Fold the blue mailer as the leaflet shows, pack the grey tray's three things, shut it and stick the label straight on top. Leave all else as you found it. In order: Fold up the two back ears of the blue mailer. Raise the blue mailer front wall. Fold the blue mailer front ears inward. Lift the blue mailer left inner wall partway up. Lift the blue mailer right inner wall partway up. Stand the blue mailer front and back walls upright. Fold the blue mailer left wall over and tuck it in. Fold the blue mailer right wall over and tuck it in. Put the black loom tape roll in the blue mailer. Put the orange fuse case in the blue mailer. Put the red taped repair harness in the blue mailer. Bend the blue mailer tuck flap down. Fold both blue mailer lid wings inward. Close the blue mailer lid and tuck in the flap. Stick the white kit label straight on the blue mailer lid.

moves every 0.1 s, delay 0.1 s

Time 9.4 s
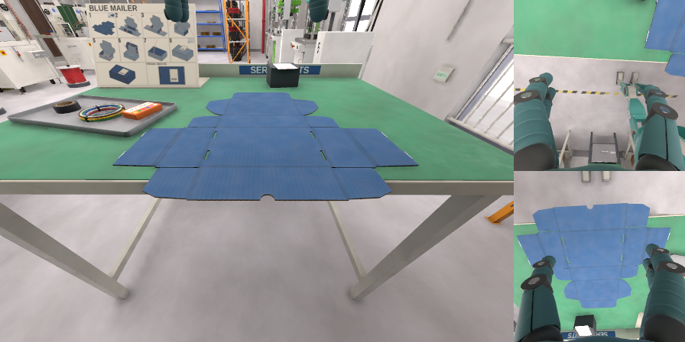C540 R498494312500600500400500500126t500425646i512574647m488574647e567459295 L401503300500600499600500498126t500575645i512426647m488426647e363460239 E500540

L503503506500508498500
L504503508500510498500
L505504510501512497500e503504508
L506505512501515496500e503503508
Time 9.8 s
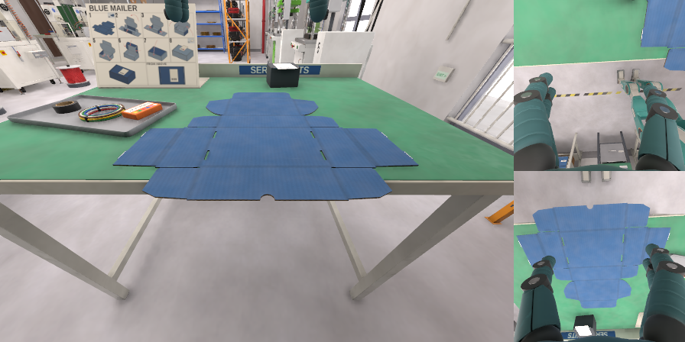C540 R498494312500600500400500500126t500425646i512574647m488574647e567459295 L402504303502600499599497487126t500575645i512426647m488426647e364462241 E500540

L508505513501518496500e504506511
L510506515502519496500e505509513
L510506517502521496500e506509514
L512506518502523495500e508508516
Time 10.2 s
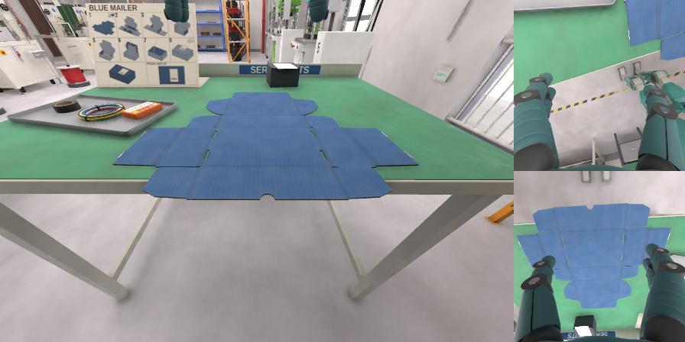C540 R498493312500600500400500500126t500425646i512574647m488574647e567459295 L406507310509600499590491458126t500575645i512426647m488426647e366465247 E500540

L514507519503525495500e509508517
L515508520504527496500e510508518
L516508521504528496500e512508520
L518507521505529496500e513507520
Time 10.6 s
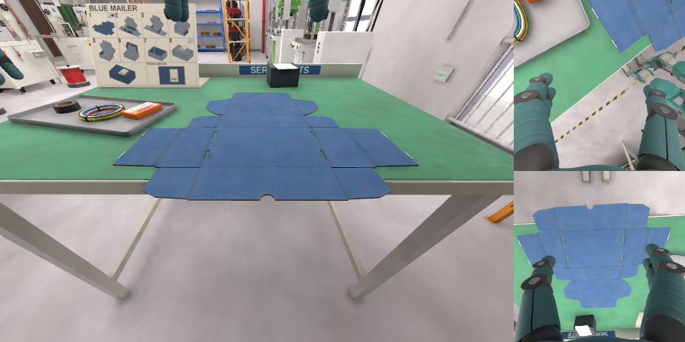C540 R498494312500600500400500500126t500425646i512574647m488574647e567459295 L413510318516599498566488426126t500575645i512426647m488426647e371469256 E500540

L520507521506531496500e514506521
L521507521506532497500e516505522
L522506522506532497500e518503522
L524505521507533497500e519501522
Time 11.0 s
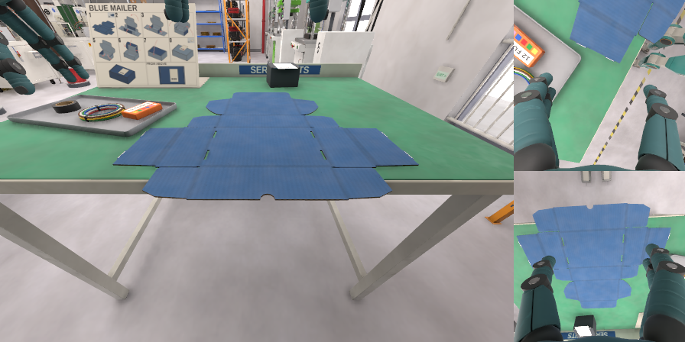C540 R498494312500600500400500500126t500425646i512574647m488574647e567458295 L422513328521598497524492403126t500575645i512426647m488426647e378471266 E500540

L524506520507533498500e519501522
L524505520507533499500e520500521
L525503519508533499500e521498520
L525501518508533499500e522496519
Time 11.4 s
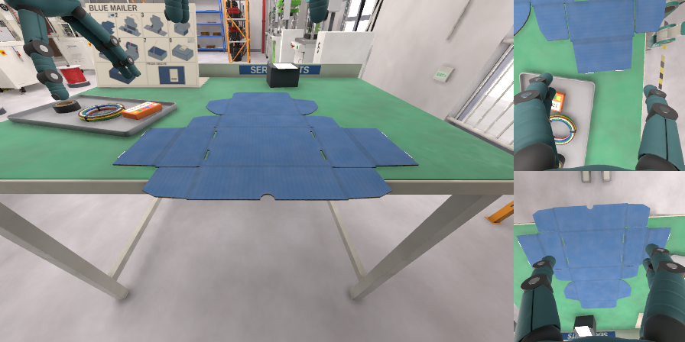C540 R498494312500600500400500500126t500425646i512574647m488574647e567459295 L431515336523597496480500402126t500575645i512426647m488426647e385472273 E500540

L524502517507532500500e522496518
L523502516507531501500e522496517
L523500515507530501500e522495516
L522499514507528501500e521493514
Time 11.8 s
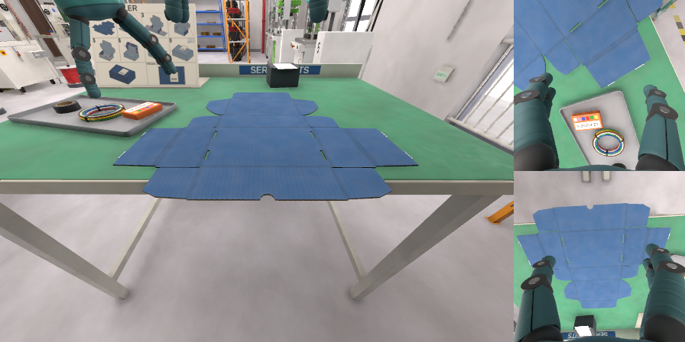C540 R498494312500600500400500500126t500425646i512574647m488574647e567459295 L442516344521598495436510424126t500575645i512426647m488426647e395470281 E500540

L520499513506526501500e520493512
L518498512506525502500e519493511
L516498510506523502500e517493509
L515497509505521502500e517493508
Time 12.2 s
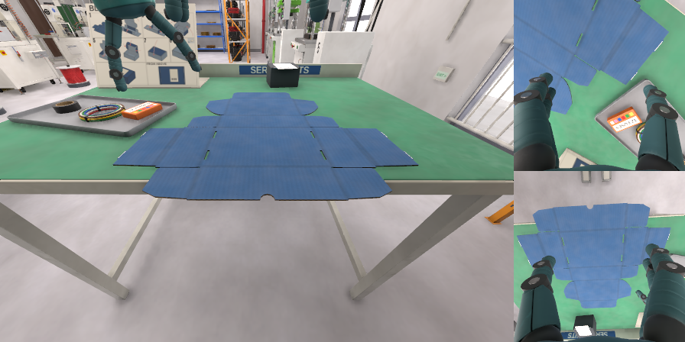C540 R498494312500600500400500500126t500425646i512574647m488574647e567459295 L452515350517598497409515461126t500575645i512426647m488426647e406466288 E500540

L514497508504519502500e516494507
L511499507504516502500e513496506
L509498506503514502500e511495505
L508497505503511502500
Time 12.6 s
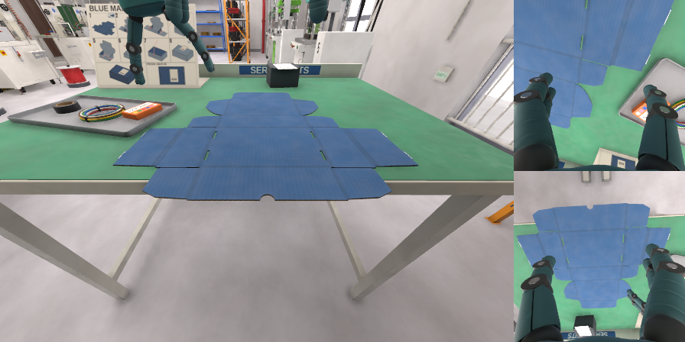C540 R498494312500600500400500500126t500425646i512574647m488574647e567459295 L457515354514599499402514486126t500575645i512426647m488426647e411465290 E500540

L506499503502508501500
L504498503501506501500
hold
L501499500500501500500
